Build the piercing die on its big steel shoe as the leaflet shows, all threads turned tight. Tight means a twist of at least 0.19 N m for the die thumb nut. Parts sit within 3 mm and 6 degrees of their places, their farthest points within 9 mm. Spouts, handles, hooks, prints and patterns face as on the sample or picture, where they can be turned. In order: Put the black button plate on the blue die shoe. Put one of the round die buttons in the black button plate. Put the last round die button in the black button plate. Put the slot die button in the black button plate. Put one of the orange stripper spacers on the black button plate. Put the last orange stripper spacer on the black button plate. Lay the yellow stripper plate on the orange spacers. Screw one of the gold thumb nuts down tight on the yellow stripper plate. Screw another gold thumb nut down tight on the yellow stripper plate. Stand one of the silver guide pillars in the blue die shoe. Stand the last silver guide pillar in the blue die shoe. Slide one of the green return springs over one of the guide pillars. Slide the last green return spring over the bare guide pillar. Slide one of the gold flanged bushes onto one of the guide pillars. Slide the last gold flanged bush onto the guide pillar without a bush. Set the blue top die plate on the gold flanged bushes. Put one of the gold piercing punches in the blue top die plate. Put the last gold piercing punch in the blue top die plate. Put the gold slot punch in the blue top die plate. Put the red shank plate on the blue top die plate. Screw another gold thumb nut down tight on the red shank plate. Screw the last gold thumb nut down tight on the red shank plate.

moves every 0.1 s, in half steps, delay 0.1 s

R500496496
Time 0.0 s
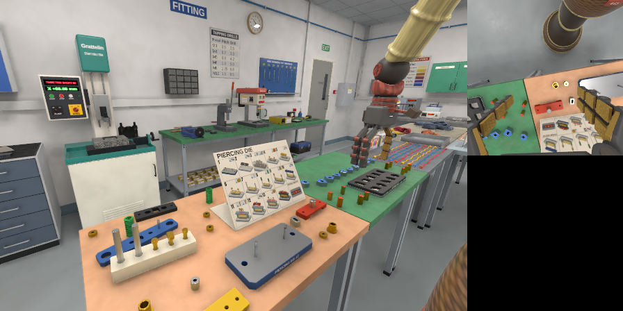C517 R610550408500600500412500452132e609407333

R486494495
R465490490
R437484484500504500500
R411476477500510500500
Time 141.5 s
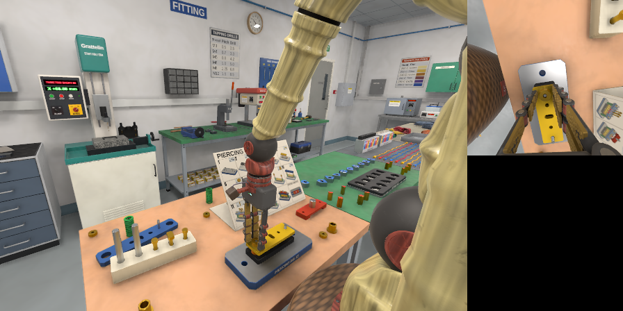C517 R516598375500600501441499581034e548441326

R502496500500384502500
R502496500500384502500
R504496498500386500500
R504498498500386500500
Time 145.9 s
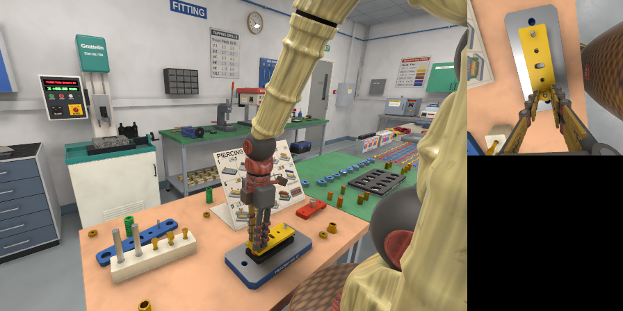C517 R516598375501600499539499408025e548441327

R502498498502616498500
R502498498502616500500
R502498498502616500500
R502498498500618500500
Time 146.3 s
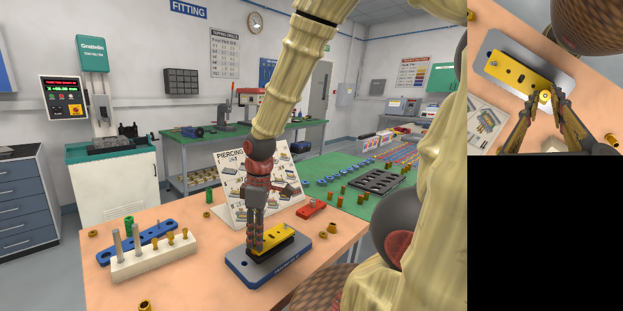C517 R516598375501600499459499409026e548441327

R500498500500620502500
R502498498502620502500
R502498498502620502500
R502498498500620502500
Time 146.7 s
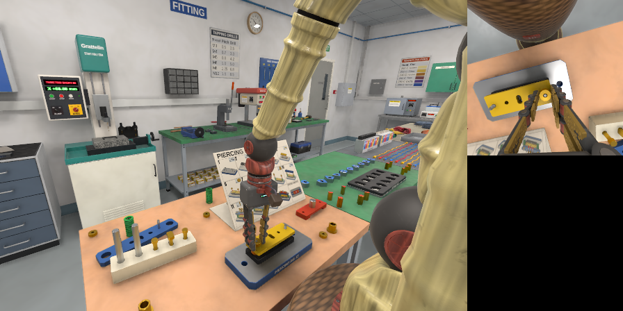C517 R516598375500600500405500468026e548441327

R502498500500620502500
R502498500500618500500
R502498500500618500500
R502498500500620500500
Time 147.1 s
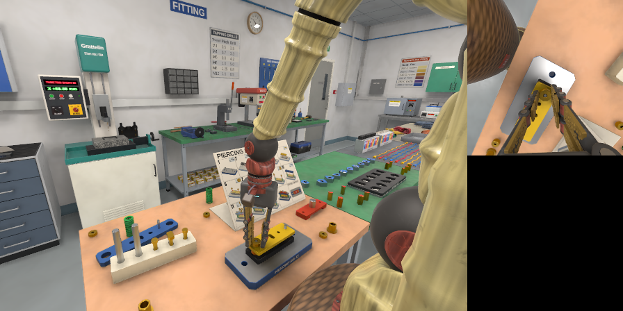C517 R516598375500600500412500548026e548441327

R502498498500620502500
R502498500502620500500
R502498500502616500500
R502498500502600500500
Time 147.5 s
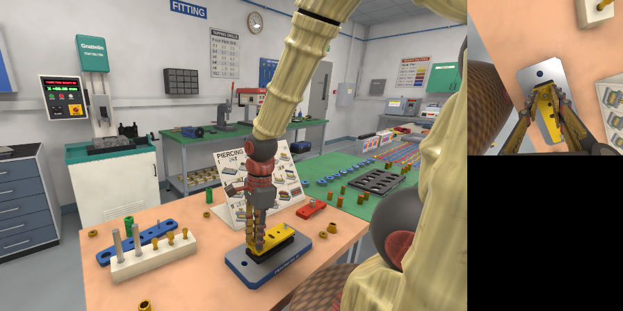C517 R516598375500600501477499597026e548441326

R502498500502580502500
R502498500500548500500
hold
R502498500
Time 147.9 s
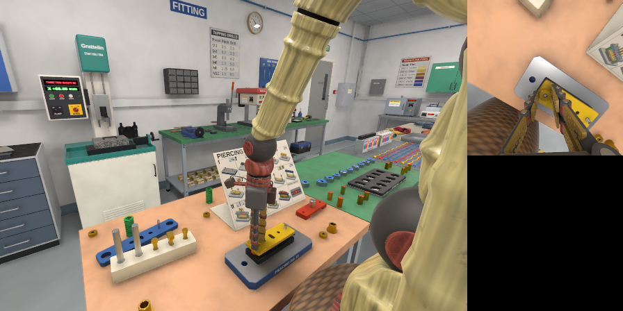C517 R516598375501600501530499595026e548441326

hold
R502498500500506502500
R502498500500522502500
R502498500502542500500
R504498500502552500500
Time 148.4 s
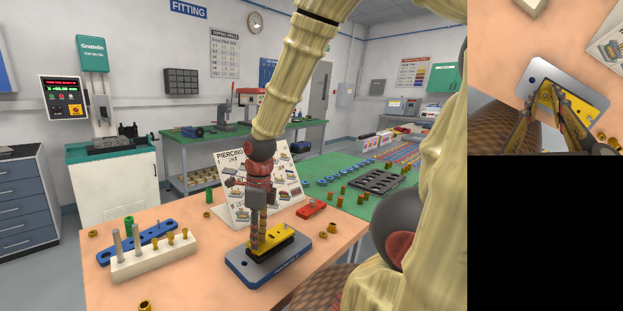C517 R515598375501600501536499593026e548441327

R502498500502548500500
R504498500500532500500
R504498498500516500500
R504498498
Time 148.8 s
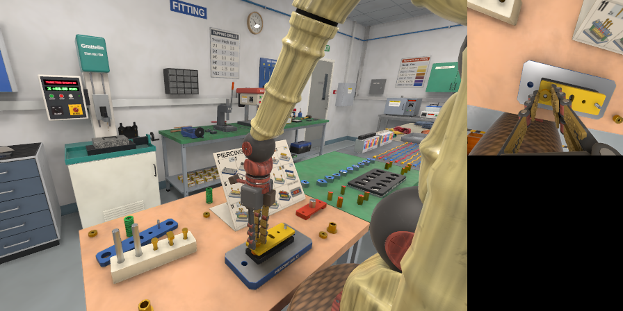C517 R515598375502600501561498579026e548442327

hold
R504498498500504500511
hold
hold
hold
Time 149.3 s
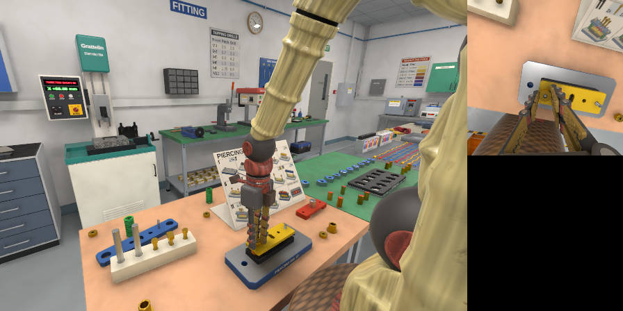C517 R515598375501600501562498578026e548442326

hold
hold
R502494500
R504476500
